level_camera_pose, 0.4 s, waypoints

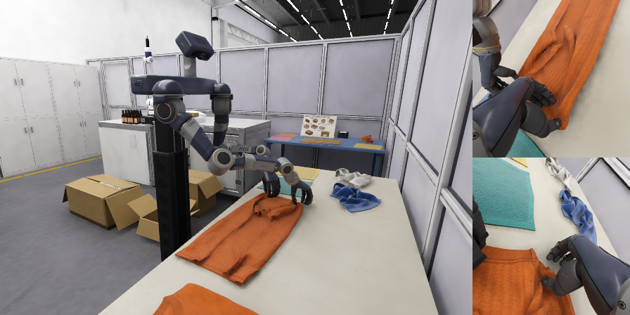R 315 528 1155, 2 100 1, 88 -2 47, 36, tips 14 24 124, 21 72 126, 4 77 128, -14 75 123, -29 77 111. L 172 528 1257, 0 100 -2, -30 2 95, 31, tips 15 -25 125, 21 -69 126, 3 -72 126, -14 -78 123, -29 -76 111. Base. Camera 1346, 0 25 97, 100 -1 0
R579632539502600501588498547036t500500500i500500500m500500500r500500500l500500500 L543632564500600498470502595031t500500500i500500500m500500500r500500500l500500500 B500500500

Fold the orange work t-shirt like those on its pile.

R580633540502600501588498547066t504477498i499510499m500505497r502506499l501507499 L543633566500600499470501595063t501515500i498478497m501490500r502496499l502492498
